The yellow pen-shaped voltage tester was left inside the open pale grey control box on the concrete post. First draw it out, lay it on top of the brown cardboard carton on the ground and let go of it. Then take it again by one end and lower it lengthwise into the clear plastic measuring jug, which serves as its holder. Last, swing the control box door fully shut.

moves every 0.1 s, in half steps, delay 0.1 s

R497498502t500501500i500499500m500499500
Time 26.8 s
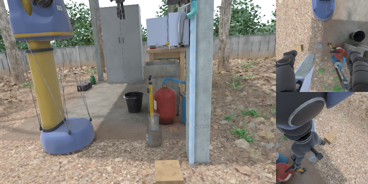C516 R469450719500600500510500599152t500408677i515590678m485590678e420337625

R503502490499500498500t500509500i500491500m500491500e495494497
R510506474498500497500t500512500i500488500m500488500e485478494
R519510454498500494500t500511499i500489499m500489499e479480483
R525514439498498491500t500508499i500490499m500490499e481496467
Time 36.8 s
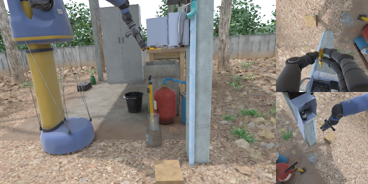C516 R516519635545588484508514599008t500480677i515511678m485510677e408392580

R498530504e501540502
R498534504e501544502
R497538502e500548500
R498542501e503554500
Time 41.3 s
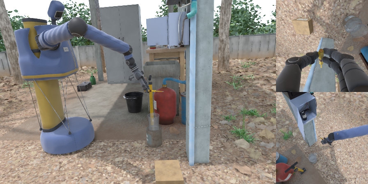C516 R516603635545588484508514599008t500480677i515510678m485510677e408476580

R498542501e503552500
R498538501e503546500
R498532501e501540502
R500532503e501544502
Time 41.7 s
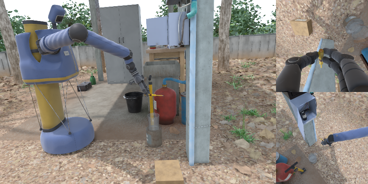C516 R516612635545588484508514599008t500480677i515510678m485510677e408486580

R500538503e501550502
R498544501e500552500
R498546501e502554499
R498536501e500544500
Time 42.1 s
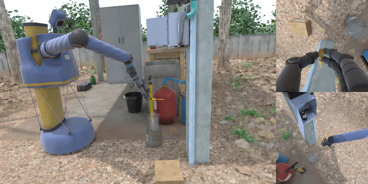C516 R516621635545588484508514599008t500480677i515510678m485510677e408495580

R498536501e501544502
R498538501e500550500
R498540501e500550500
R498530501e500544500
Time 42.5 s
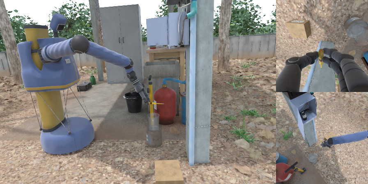C516 R516630635545588484508514599008t500480677i515510678m485510677e408504580

R498520501e500534500
R498510501e499522498
hold
R498500501
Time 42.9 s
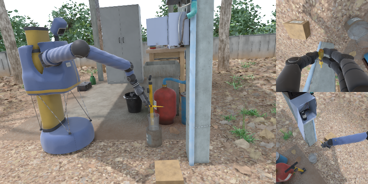C516 R516635635546588484508514599008t500480677i515510678m485510677e407510579

hold
hold
hold
R498510484
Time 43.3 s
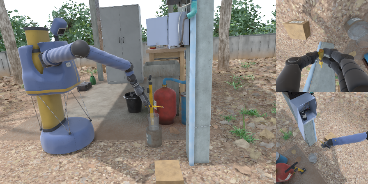C516 R516636635545588484508514599008t500480677i515510678m485510677e407510580

R496524463
R495540440502500499500t500524490i500481491
R496550427503500498500t500522490i500482491m500487494e465534462
R495556417502500496500t500524490i500481491m500485494e465540462
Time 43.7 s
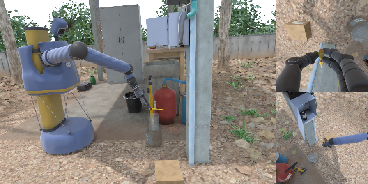C516 R516641628545588485508513599008t500480677i515510678m485510677e404514576

R494556418502498496500t500527487i500479489m500483492e458556457
R492556417t500529486i500477488m500481491e451570455
R493556414502500496500t500531485i500476487m500480490e456560461
R493554414502500496500e464542470
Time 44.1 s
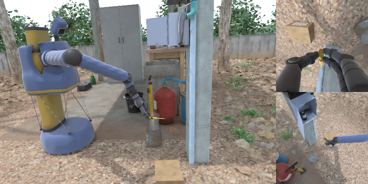C516 R515654610547587486507512599007t500480677i515510677m485510677e395524567

R492554417502498496500e469536474
R495554417e474536480
R494558415503500498500e478538485
R494554415
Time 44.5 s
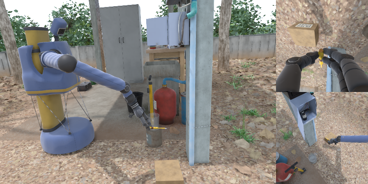C516 R514667591548587488507510599007t500481677i515510677m485510677e388532562

R492556417502500496500
R495554417502498496500e474562487
R494554415502498496500
R491556415502500496500
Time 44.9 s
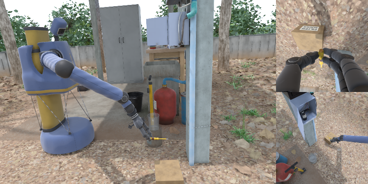C516 R514679573550586490507508599007t500481677i515510677m485510677e383540558

R494552418
R494552418500500497500
R494548425502500496500e506544511
R495536445e510532513
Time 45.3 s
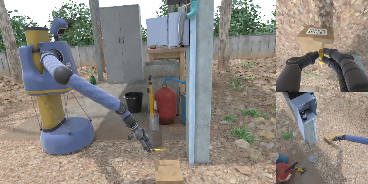C516 R513692555551586491507506600007t500481677i515510677m485510677e381550558

R498520466e509528511
R499508483e507518509
R498500491t500525488i500479489m500484493e508512507
R499496498t500522490i500482491m500487494
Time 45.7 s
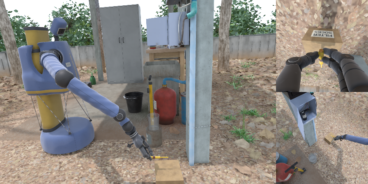C516 R512698546552585492507505600007t500481677i515510677m485510677e382554559

hold
hold
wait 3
R501496502
hold
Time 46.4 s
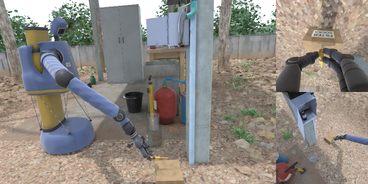C516 R512698546552585492507505600007t500480677i515510677m485510677e382554559

hold
hold
R506518498500500497500
R513542497
R516560498499502496500t500523490i500481491m500486494
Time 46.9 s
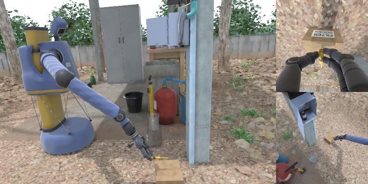C516 R513700546553585492507505600007t500480677i515510677m485510677e383555560

R517560499t500526488i500478489m500484493
R512554498499502496500t500529486i500476488m500481492
R508540501t500530485i500475487m500480491
R500528500499502498500
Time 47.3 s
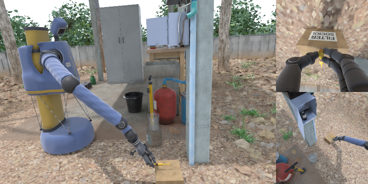C516 R517713545554584492508505600007t500480677i515510677m485510677e388567567

R498520501t500528486i500477488m500482491
R498512501t500523490i500481491m500486494
R498504501t500522490i500482491m500487494
hold
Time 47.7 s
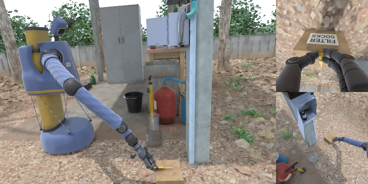C516 R517719545554583491509505599007t500480677i515510677m485510677e389572570

hold
R500496500t500517493i500486494m500490496
Rt500506498i500495498m500497499
Rt500499500i500501500m500501500
Rt500498500i500502500m500502500
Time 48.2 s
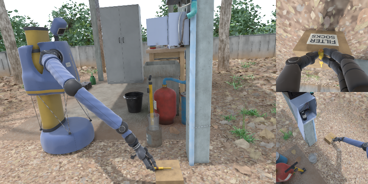C516 R517719545555583491509505599008t500480677i515511677m485511678e389572570

Rt500497500i500503500m500503500
Rt500496500i500504500m500504500
Rt500491499i500514500m500514500
Rt500494499
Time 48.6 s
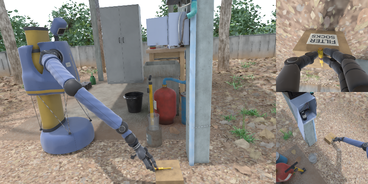C516 R517719545555583491509505599015t500476677i515514678m485514678e389572570

Rt500498499
Rt500501500
R498492501m500502500
R490480503e498488494
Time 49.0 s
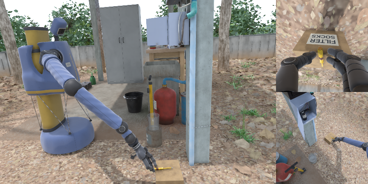C516 R517719545555583491509505599032t500471676i515527678m485526678e389572570

R478464505
R470452504
R468450505
R474458506
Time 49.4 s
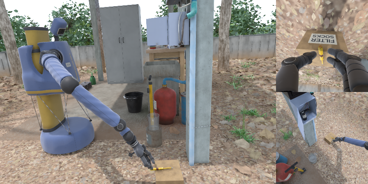C516 R513713546555583491509505599032t500472677i515527678m485527678e385566564

R481468505
R490480503
R494488499
hold
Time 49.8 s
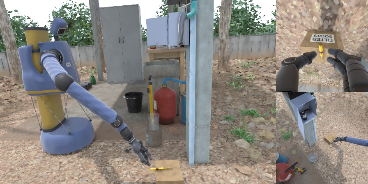C516 R509707547555583491509505599033t500472677i515527678m485527678e380560559

hold
hold
R505510496500494503500t500502500i500499500m500499500
R511524491501488507500t500507498i500496499m500496499
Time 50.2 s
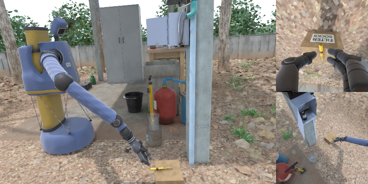C516 R509707546555583491508505600032t500472677i515527678m485527678e379560559

R517536489499486508500t500503499i500499500m500499500
R518536488501488507500t500499500
R517532492499492506500t500497501
R515526496
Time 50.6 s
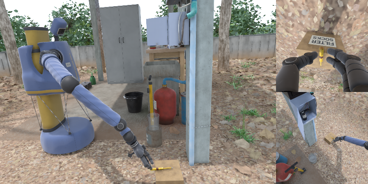C516 R512716544550586497499504600028t500475676i515525678m485525678e387566566

R513518500e526532533
R507514499e521528527
R507506502e515522522
R504500499
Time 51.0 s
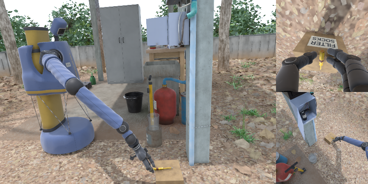C516 R515721544550587497498505600029t500473676i515526678m485525678e392571571

R502496499
hold
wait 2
Rt500504500i500496500m500496500
hold
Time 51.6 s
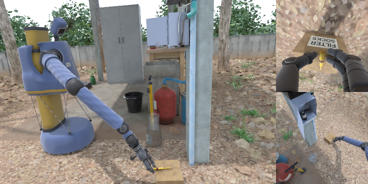C516 R515721544550587497498505600029t500473676i515526678m485525678e392572572

Rt500504500i500496500
Rt500504500i500496500m500496500
Rt500504500i500496500m500496500
Rt500504500i500496500m500496500
